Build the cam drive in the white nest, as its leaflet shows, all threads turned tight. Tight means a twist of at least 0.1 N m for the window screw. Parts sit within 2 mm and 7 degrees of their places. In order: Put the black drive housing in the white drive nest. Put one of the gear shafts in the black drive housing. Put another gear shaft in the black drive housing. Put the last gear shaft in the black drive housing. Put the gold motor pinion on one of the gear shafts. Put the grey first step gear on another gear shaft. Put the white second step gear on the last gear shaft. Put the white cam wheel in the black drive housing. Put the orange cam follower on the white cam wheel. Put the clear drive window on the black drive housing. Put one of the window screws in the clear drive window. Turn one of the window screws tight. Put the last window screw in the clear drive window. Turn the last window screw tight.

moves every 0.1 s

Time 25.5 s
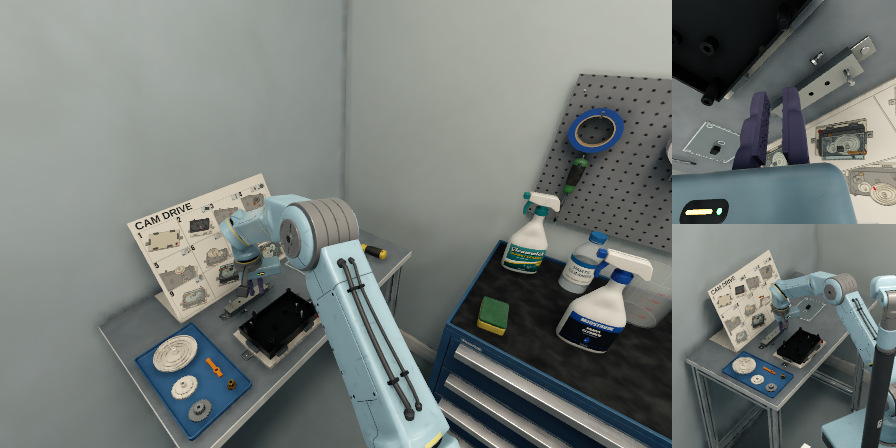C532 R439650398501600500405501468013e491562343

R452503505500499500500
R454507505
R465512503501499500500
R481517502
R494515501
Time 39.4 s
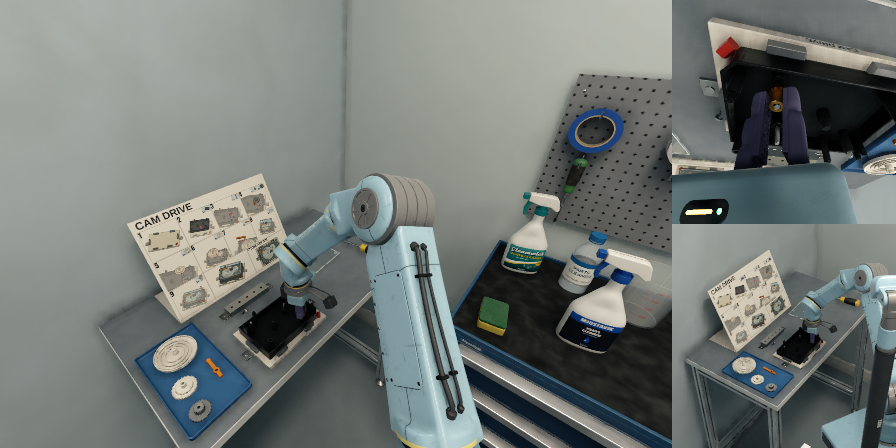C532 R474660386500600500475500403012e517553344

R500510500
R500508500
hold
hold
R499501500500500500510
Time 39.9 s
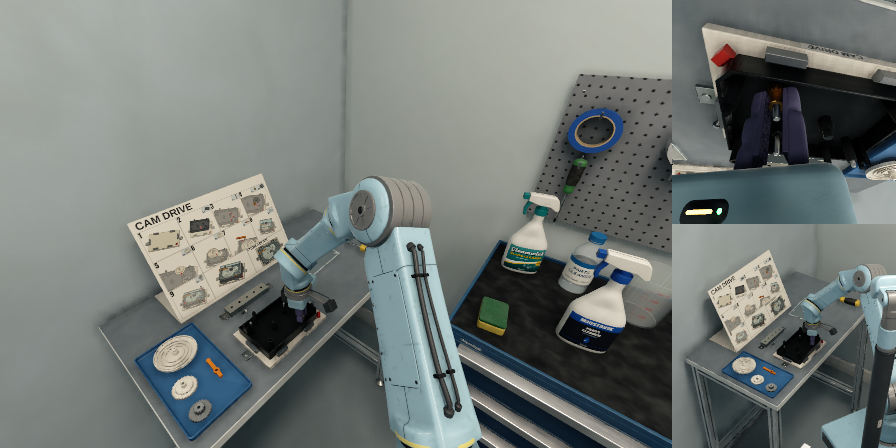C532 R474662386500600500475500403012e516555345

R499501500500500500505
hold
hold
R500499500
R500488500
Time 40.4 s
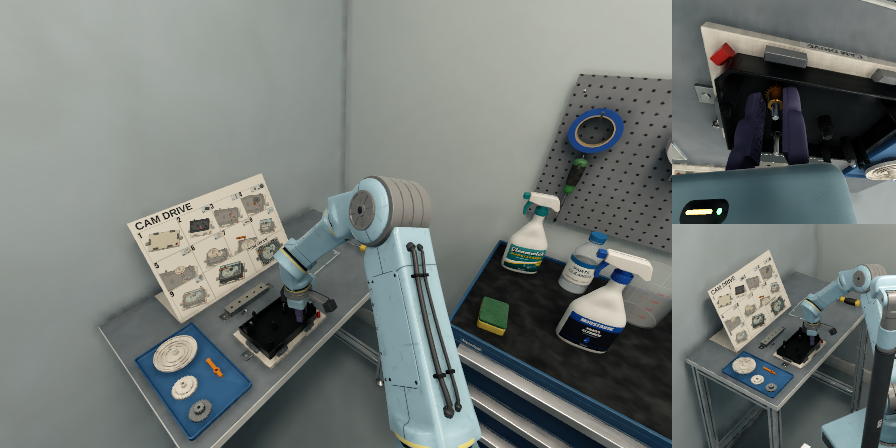C532 R474662386500600500475500403017e516555345

R498475497500501500515
R490470488500504500500
R481473477500506500500e494483480
R472484467500509500500e486486481
R466495462500511500500e478490483
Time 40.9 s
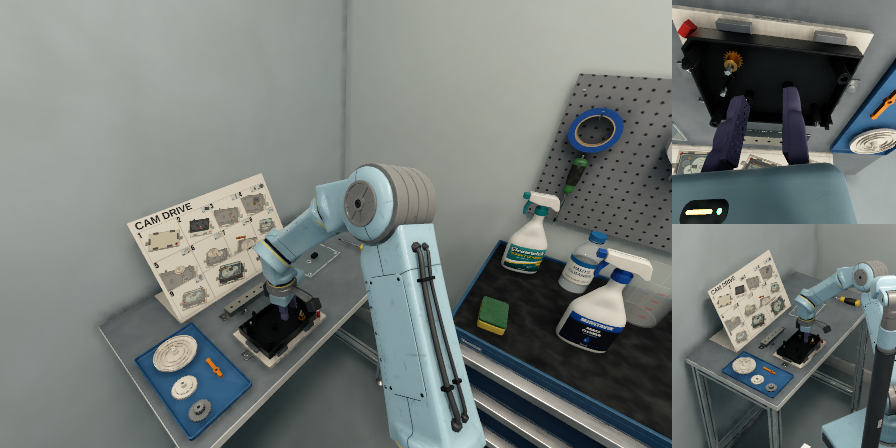C532 R466649377500600500466500406032e514546336

R463500459500511500500
R464500459500511500500
R464500459500512500500
R464500459500512500500
R464500459500511500500
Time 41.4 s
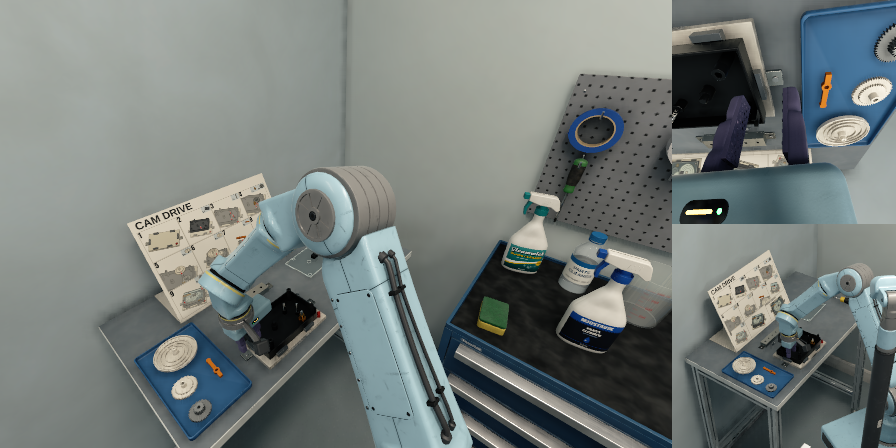C532 R445649353500600500444501417032e500543326

R464500459499511500500
R464500459499511500500
R465502460500511500500
R468513463500510500500
R475524471500509500500
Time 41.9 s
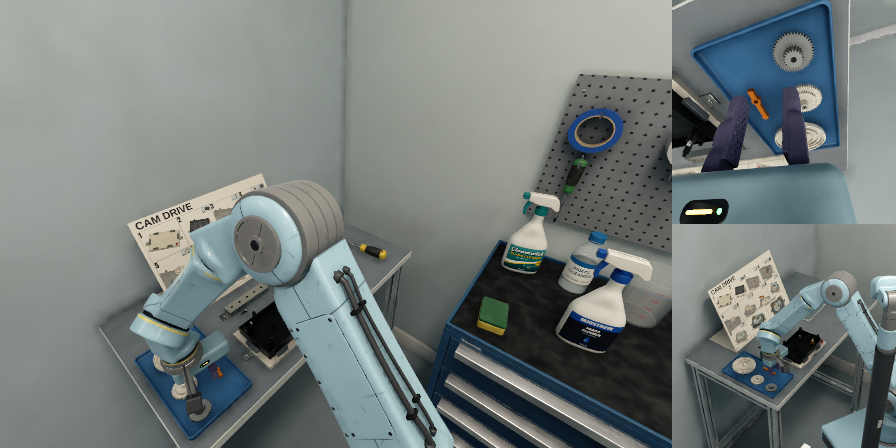C532 R428652333501600500430501429032e484544317

R486528484
R495525494
R500515500
hold
hold
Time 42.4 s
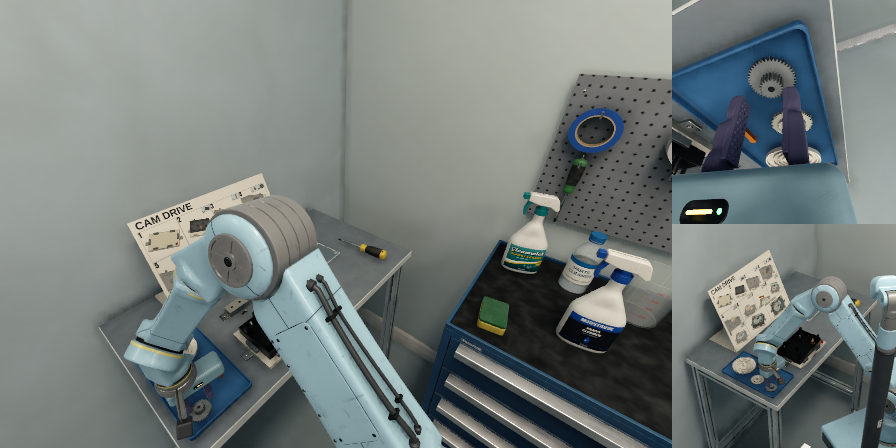C532 R424662329501600500427501432032e477549317

R500500500
R500501500
R500506501
R501512502
R501513501
R501510500
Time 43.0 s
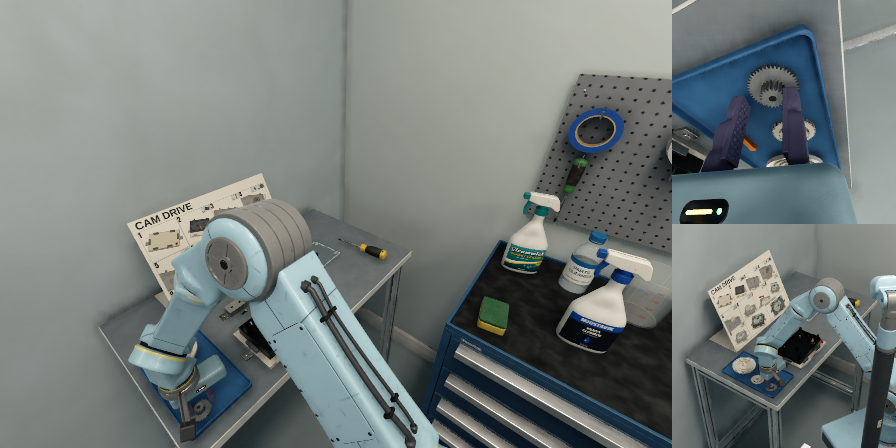C532 R424666329501600500427501432032e475551318

hold
hold
R500500500
R500500500500500500468
hold
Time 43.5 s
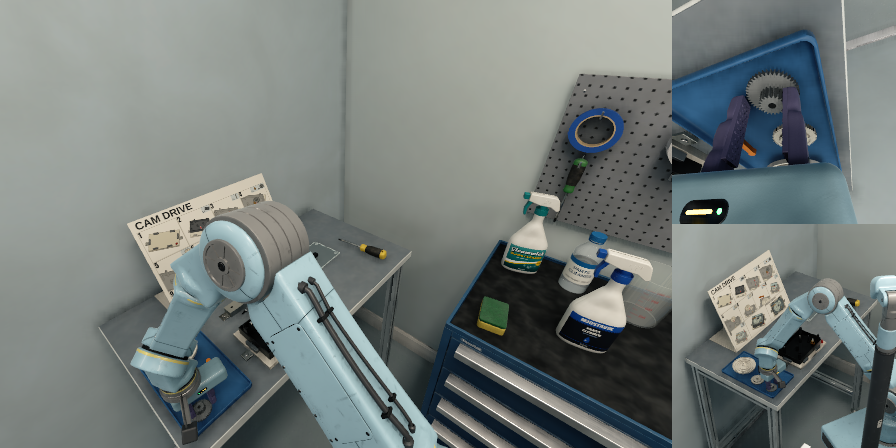C532 R425667329501600500427501432032e474552318

hold
hold
hold
hold
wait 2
R500488500
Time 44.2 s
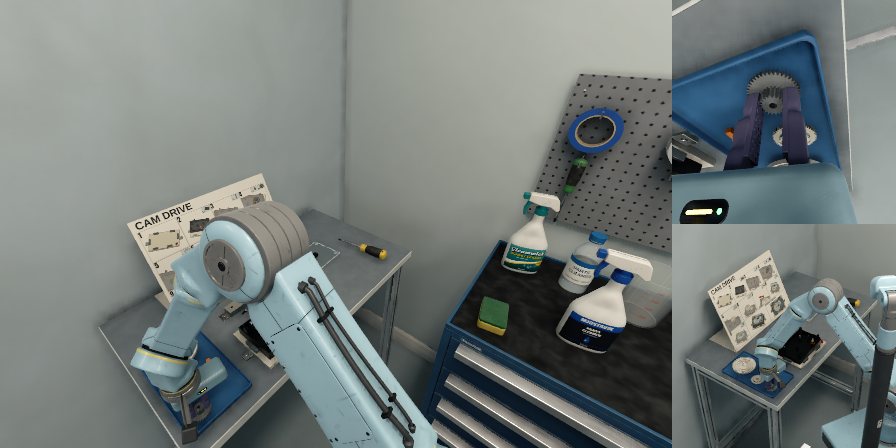C532 R425667329501600500427501432018e474552318

R501475501
R505465507e523483498
R510463515
R519474528
R526490537
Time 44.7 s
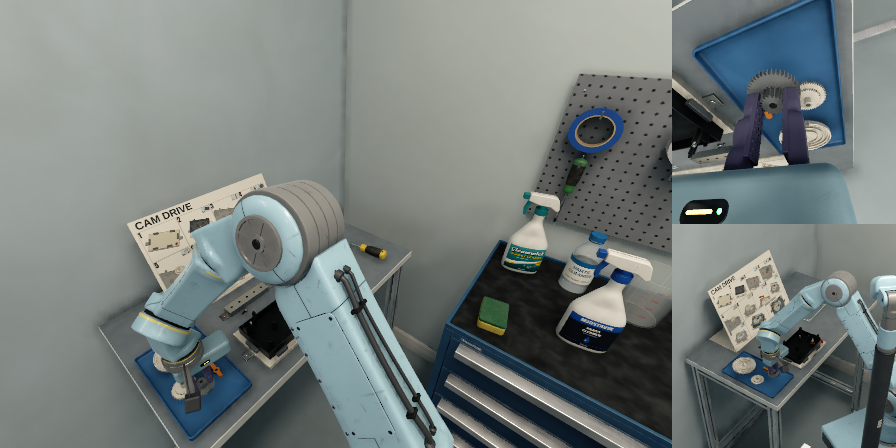C532 R429651336501600500427501432018e486544318

R529500542
R530500543
R530500543
R530500543
R530500543
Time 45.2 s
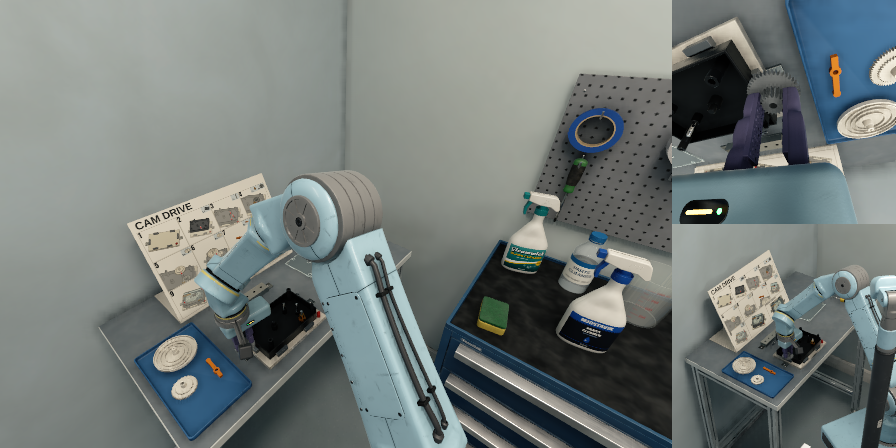C532 R445651359501600500427500432018e497545327

R530500542
R530501542500501500500
R530500542
R530500543
R529501542
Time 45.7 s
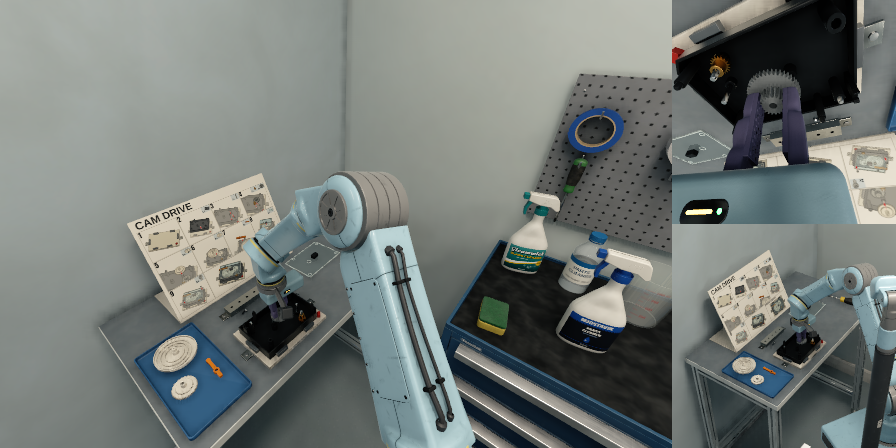C532 R462651383501600500427500432018e507549337

R523504533
R517506523
R508505511
hold
hold
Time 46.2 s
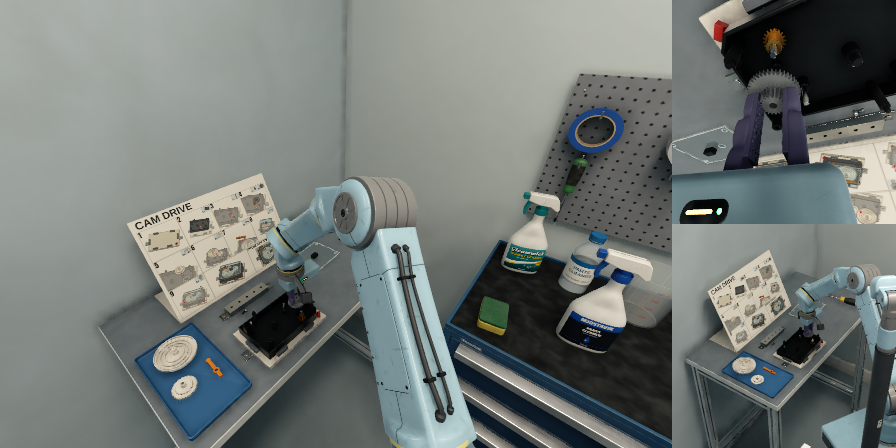C532 R469653393501600500427500432018e511553342

hold
R500502499e503501502
R500504499
R500505500
R500504500
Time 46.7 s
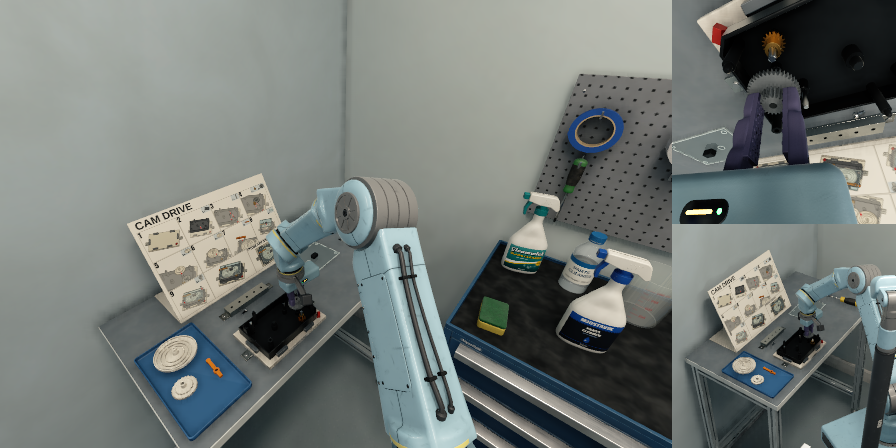C532 R469654393501600500427500432018e511554343

hold
hold
hold
R500506500
R500511500
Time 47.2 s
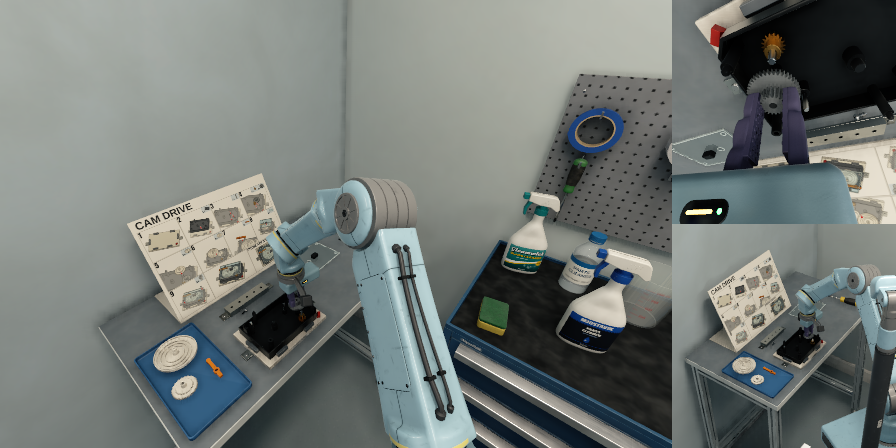C532 R469656393501600500427500432018e511554344

R500514500
R500512500
R500510500
R500508500
hold
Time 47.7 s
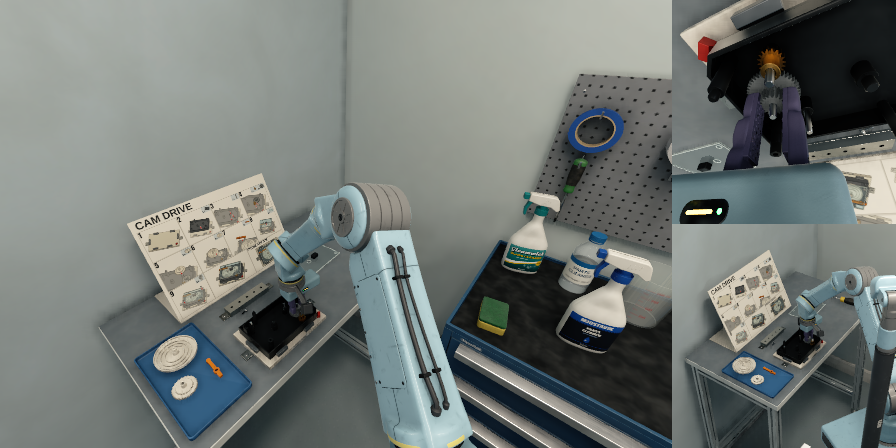C532 R469662393501600500427500432018e510557346

hold
R500501500500500500510
R500501500500500500505
hold
hold
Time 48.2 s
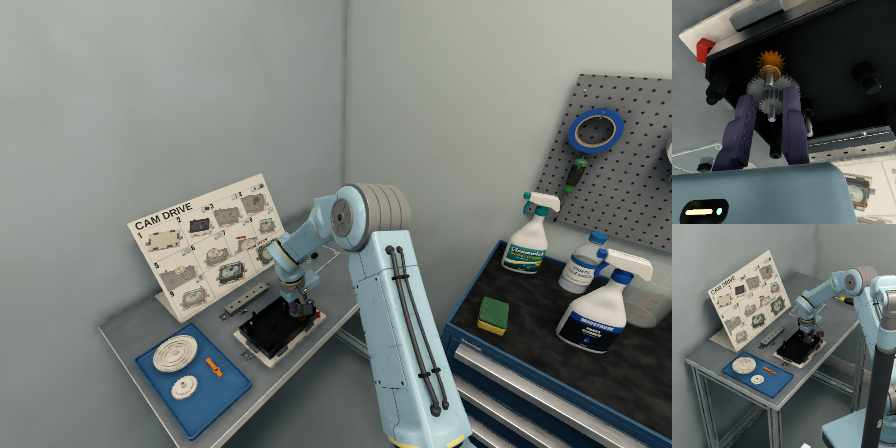C532 R469662393501600500427501432025e510557346

R500498500
R500487499
R497475498
R488470489
R476474480
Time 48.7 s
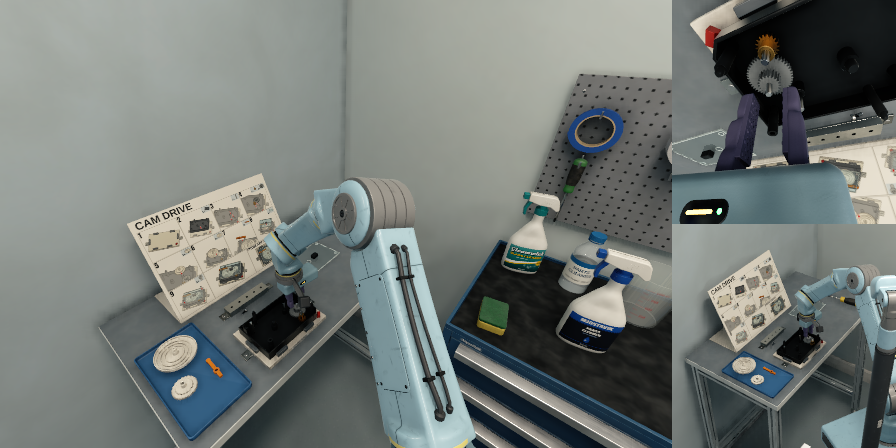C532 R468655392501600500426501432023e510553342

R467485471500499500500
R461495466
R458500464
R458501463
R459500464
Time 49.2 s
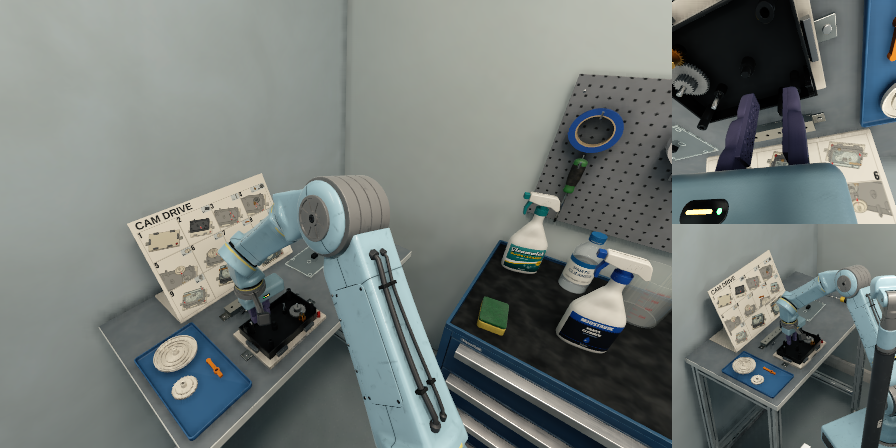C532 R446650373501600500427501432023e498549333

R459500464
R459500464500499500500e476503489
R459500464
R459500464
R459502464
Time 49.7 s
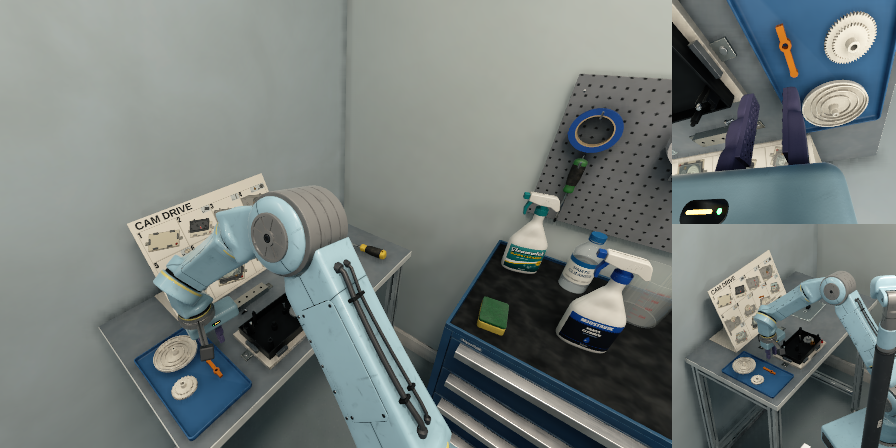C532 R424650353501600500428501431023e484550326

R463511468
R470521473
R482526485
R493525495
R500515500
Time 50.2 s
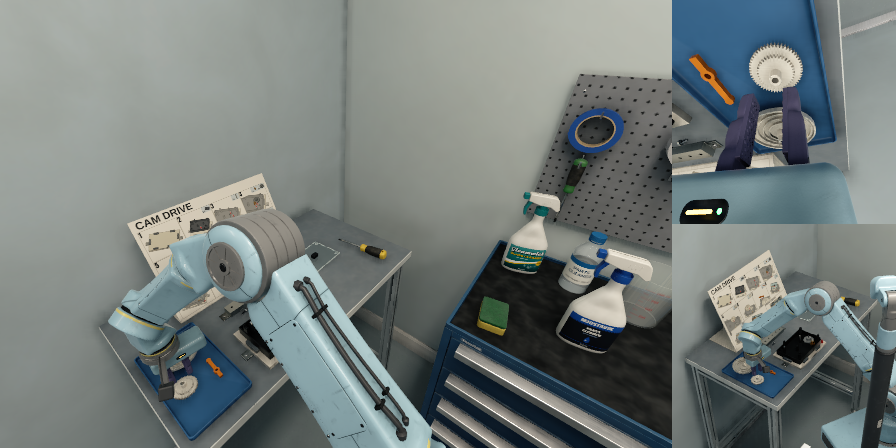C532 R411660342501600500428501431023e472557323

hold
R500500500
hold
R500501500
R501506500
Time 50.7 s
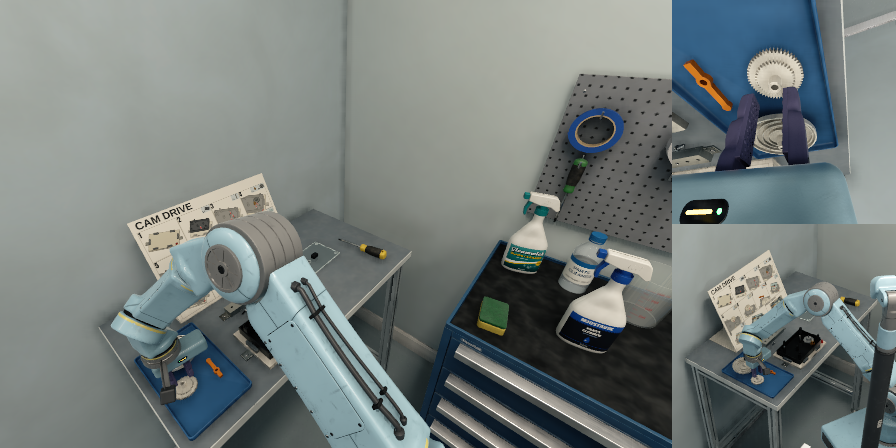C532 R411661342501600500428501431023e472558324

R501512501
R501513501
R501510501
hold
R500501500
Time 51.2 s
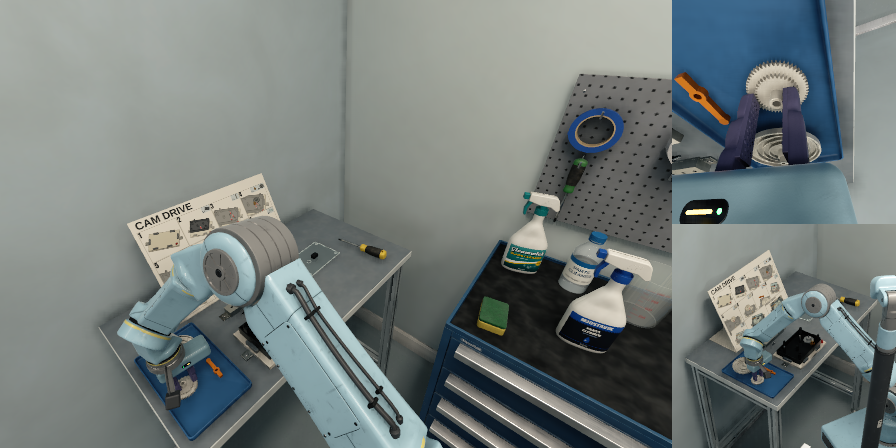C532 R412666342501600500428501431023e470560325

R500500500500500500477
hold
hold
hold
hold
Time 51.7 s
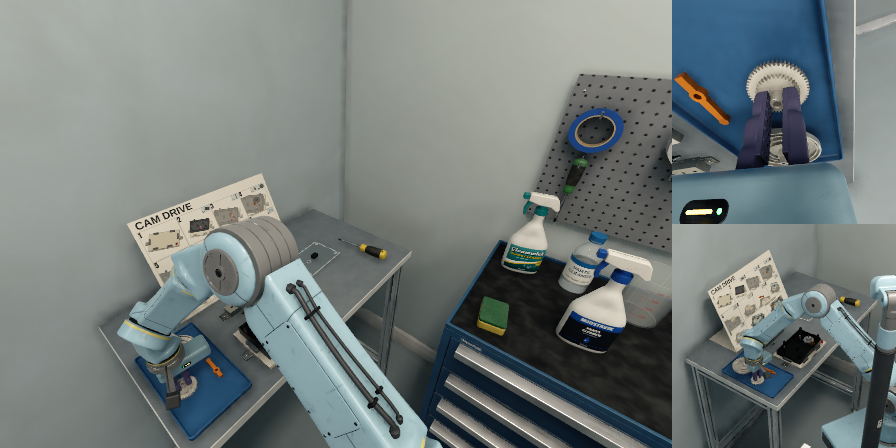C532 R412666342501600500428501431010e470560325

hold
R500487500
R501473501
R508463507
R516464516
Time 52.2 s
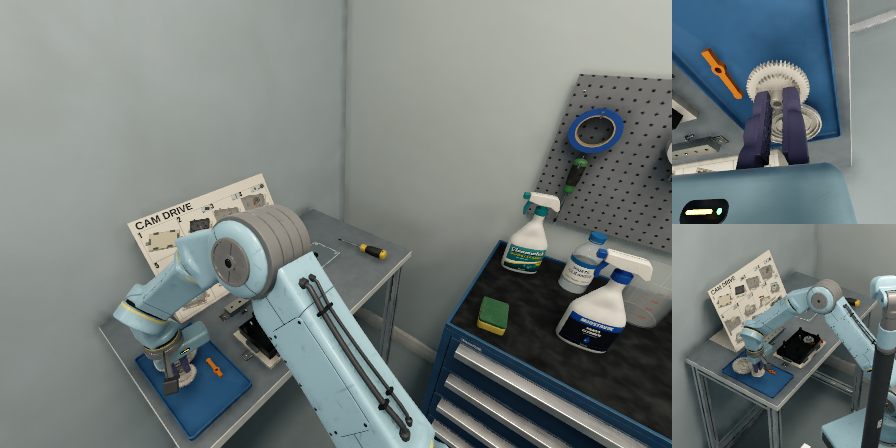C532 R414655345501600501428501431010e474555323

R526476528e528487510
R534491536
R537500540
R537500540
R538500540
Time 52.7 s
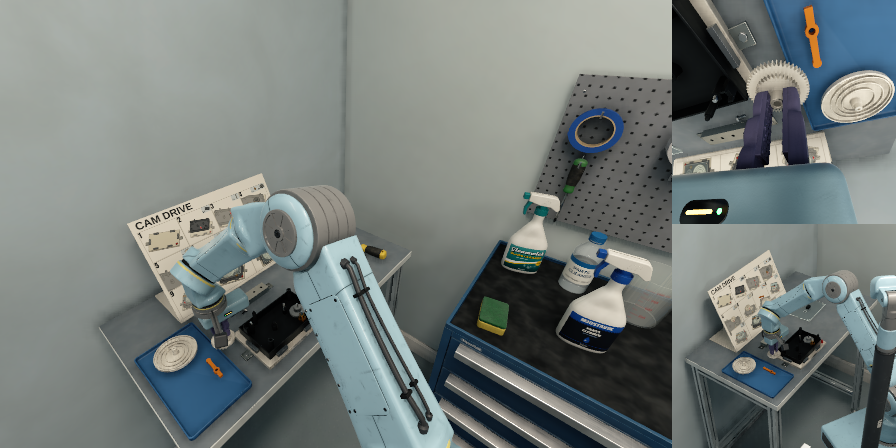C532 R432650365501600500428501431010e488551330

R538501540
R537501540
R537500540
R538499540
R537500538
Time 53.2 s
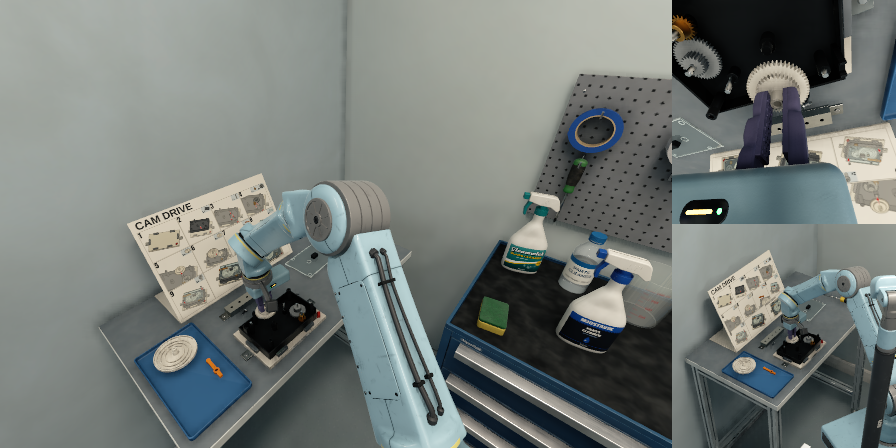C532 R451650384501600500428500431010e501553339

R530504532
R521507522
R511505511
hold
R500500500
hold
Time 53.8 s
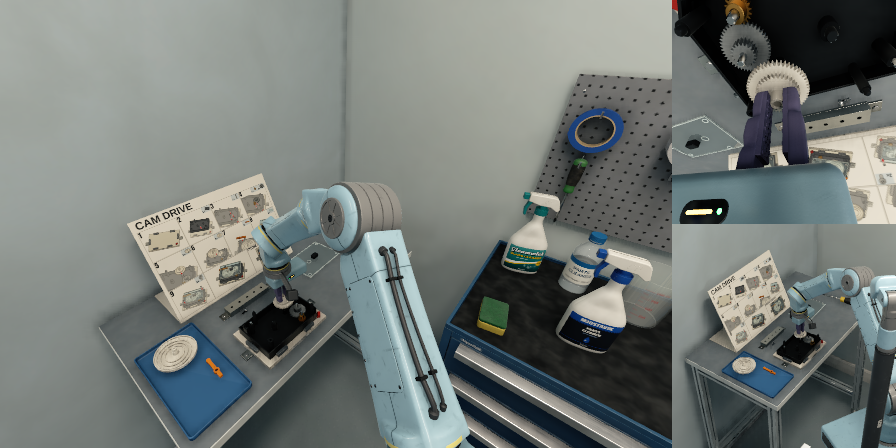C532 R461652394501600500428501431010e506556343

hold
R499502500
R499505501
R500505501
R500504500
hold
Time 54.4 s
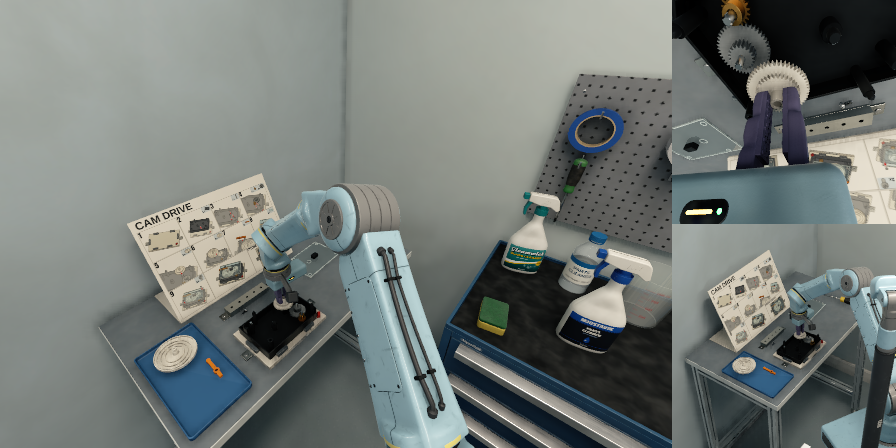C532 R460654395501600500428501431010e505557344

hold
hold
R500504500
R500509500
R500511500
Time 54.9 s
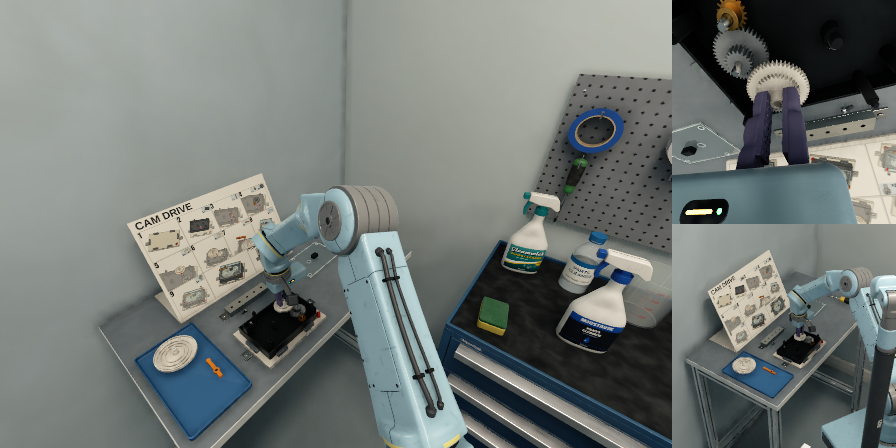C532 R460657395501600500428501431010e505558345

R500510500
R500508500
R500506500
hold
hold
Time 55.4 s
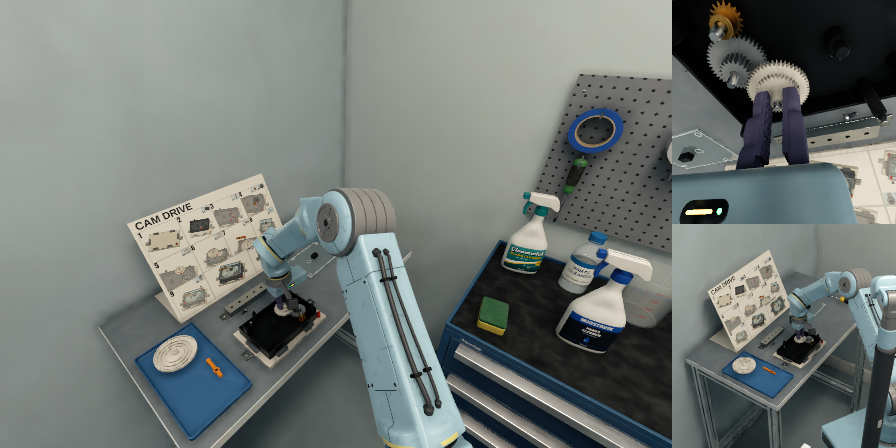C532 R460660395501600500428501431010e504559346

R500501500500500500510
R500501500500500500505
R500501500
hold
R500493500
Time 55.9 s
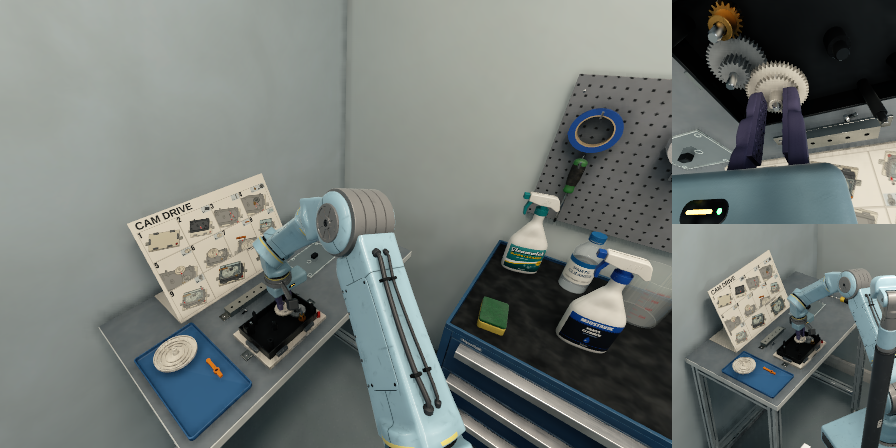C532 R460660395501600500428501431015e504559346

R499480500e506492495
R490474494500500500509
R474478486
R459487479
R453495476
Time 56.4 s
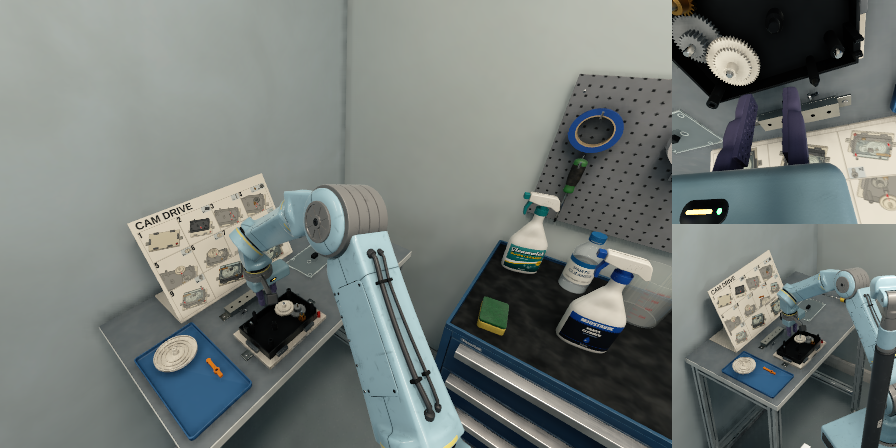C532 R450650389501600500428501431024e500555341

R452499474
R450500474
R450501474
R450500474
R451500474
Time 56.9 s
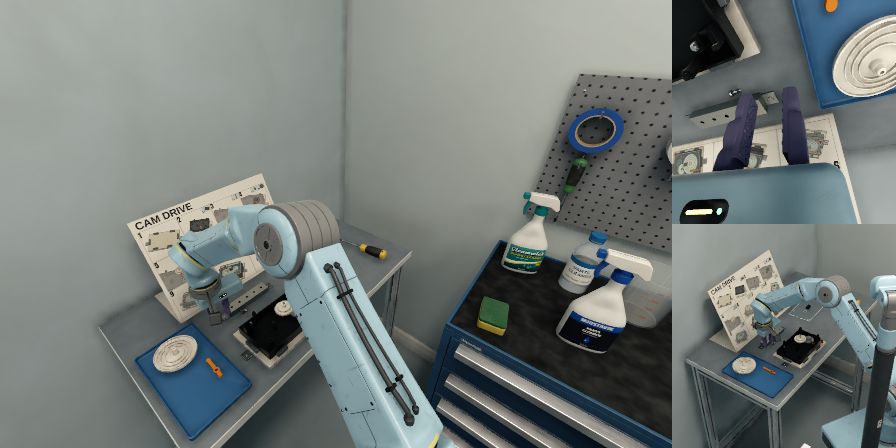C532 R421650374501600500428501431024e483559336

R451500474
R452504475
R454509476500501500500
R464516481e475522496
R481523490e486519502
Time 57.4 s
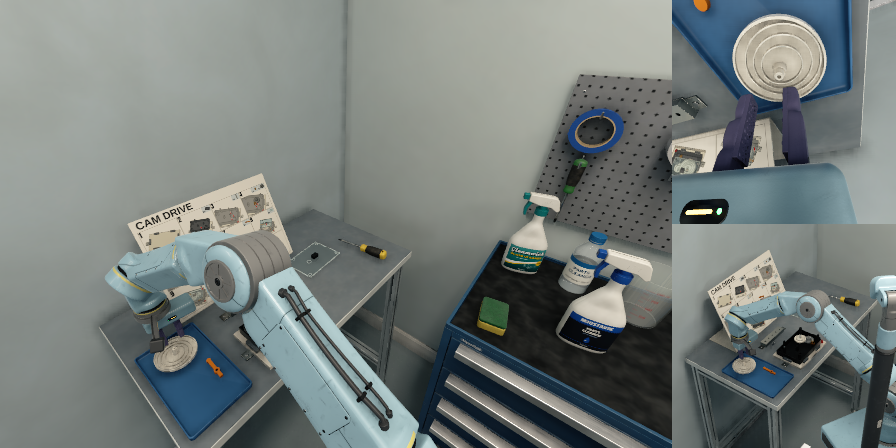C532 R398655362502600500427501432024e466570330

R495520498
R499510500500500501500
hold
hold
hold
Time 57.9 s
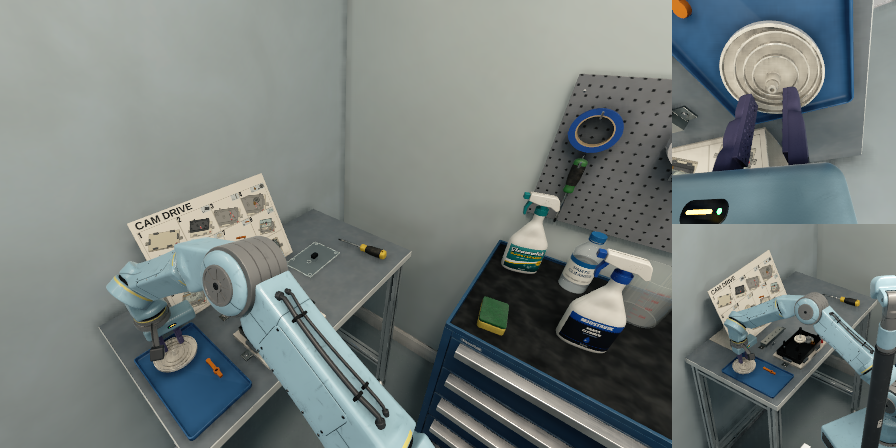C532 R397659361501600500427501432024e465573331

R501507502
R502515503
R502517503
R501512501
R501507501
